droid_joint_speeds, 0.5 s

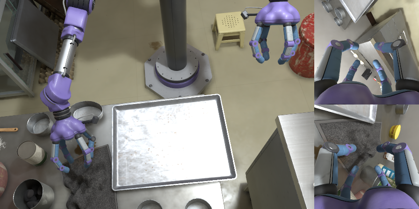R joints 41 26 39 54 -49 26, 844 -565 89, 72 1 -69, 49 -70 51, 88, tips 0 -55 179, 53 0 178, 0 53 178, -53 0 178. L joints 21 -2 109 42 -105 37, 713 202 284, 68 -18 -71, -73 -10 -68, 70, tips 0 44 179, 44 0 179, 0 -45 179, -45 0 179. Camera 1230 -235 1094, -48 1 -88, 20 97 -10

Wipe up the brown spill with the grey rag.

[0.08, -0.03, -0.21, 0.04, 0.09, -0.18, 0.53, 0.000, 0.000, 0.000, 0.000, 0.000, 0.000, 0.000, 0.000, 0.000, 0.000, 0.000, 0.000, 0.00, 0.00, 0.00, 0.00, 0.00, 0.00, 0.64, 0.000, 0.000, 0.000, 0.000, 0.000, 0.000, 0.000, 0.000, 0.000, 0.000, 0.000, 0.000]
